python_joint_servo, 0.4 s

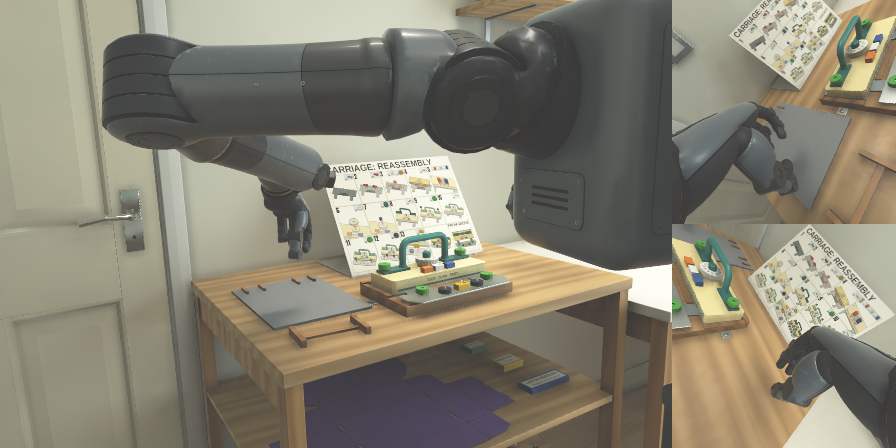R joints 75 66 -82 78 114 -43 -28, 691 -272 124, 0 0 -100, 70 71 0, 23, tips 17 27 124, 25 67 125, 6 67 125, -13 40 67. L joints 22 92 -39 124 62 -40 35, 542 314 125, 1 -1 -100, -96 30 -1, 19, tips 17 -22 108, 26 -71 109, 6 -44 75, -13 -40 67. Torso joints 678. Base. Camera -394 467 356, 96 -23 -18, -24 -97 -4
right.servo_j([1.313, 1.152, -1.436, 1.358, 1.982, -0.744, -0.492])
right.gripper.move(0.023)
right.move_thumb(0.017, 0.027, 0.124)
right.move_index(0.025, 0.067, 0.125)
right.move_middle(0.006, 0.067, 0.125)
right.move_ring(-0.013, 0.040, 0.067)
left.servo_j([0.387, 1.612, -0.672, 2.160, 1.083, -0.702, 0.606])
left.gripper.move(0.019)
left.move_thumb(0.017, -0.022, 0.108)
left.move_index(0.026, -0.071, 0.109)
left.move_middle(0.006, -0.044, 0.075)
left.move_ring(-0.013, -0.040, 0.067)
torso.move(0.678)
base.move(0.000, 0.000, 0.000)

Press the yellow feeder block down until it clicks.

finish()
